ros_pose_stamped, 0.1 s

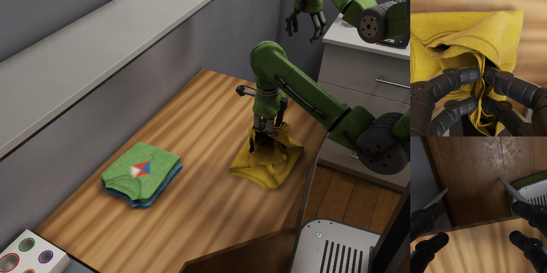R 371 -440 181, 0 0 -100, -95 31 0, 69, tips 18 -43 146, 18 42 147, -18 42 147, -18 -43 147. L 365 23 124, -3 -23 -97, -13 -97 23, 0, tips 19 9 144, 18 -6 143, -18 -8 143, -18 9 145. Base. Camera 209 790 802, 31 -67 -68, -92 -39 -4
right_pose: {position: {x: 0.3710, y: -0.4397, z: 0.1815}, orientation: {x: -0.588, y: 0.809, z: 0.001, w: 0.002}}
right_gripper: {position: 0.0691}
right_thumb: {thumb_x: 0.0183, thumb_y: -0.0427, thumb_z: 0.1463}
right_index: {index_x: 0.0184, index_y: 0.0424, index_z: 0.1466}
right_middle: {middle_x: -0.0184, middle_y: 0.0424, middle_z: 0.1467}
right_ring: {ring_x: -0.0184, ring_y: -0.0426, ring_z: 0.1468}
left_pose: {position: {x: 0.3649, y: 0.0230, z: 0.1238}, orientation: {x: 0.991, y: -0.066, z: -0.008, w: 0.114}}
left_gripper: {position: 0.0000}
left_thumb: {thumb_x: 0.0187, thumb_y: 0.0089, thumb_z: 0.1438}
left_index: {index_x: 0.0184, index_y: -0.0057, index_z: 0.1426}
left_middle: {middle_x: -0.0184, middle_y: -0.0078, middle_z: 0.1434}
left_ring: {ring_x: -0.0184, ring_y: 0.0086, ring_z: 0.1448}
base: {forward: 0.0000, left: 0.0000, turn_left: 0.000}

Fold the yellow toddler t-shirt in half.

right_pose: {position: {x: 0.3709, y: -0.4399, z: 0.1815}, orientation: {x: -0.588, y: 0.809, z: 0.001, w: 0.002}}
right_gripper: {position: 0.0695}
right_thumb: {thumb_x: 0.0183, thumb_y: -0.0429, thumb_z: 0.1463}
right_index: {index_x: 0.0184, index_y: 0.0428, index_z: 0.1466}
right_middle: {middle_x: -0.0184, middle_y: 0.0428, middle_z: 0.1468}
right_ring: {ring_x: -0.0184, ring_y: -0.0429, ring_z: 0.1468}
left_pose: {position: {x: 0.3666, y: 0.0391, z: 0.1154}, orientation: {x: 0.990, y: -0.066, z: -0.011, w: 0.127}}
left_thumb: {thumb_x: 0.0186, thumb_y: -0.0182, thumb_z: 0.1267}
left_index: {index_x: 0.0184, index_y: 0.0300, index_z: 0.1165}
left_middle: {middle_x: -0.0184, middle_y: 0.0289, middle_z: 0.1163}
left_ring: {ring_x: -0.0184, ring_y: -0.0300, ring_z: 0.1161}
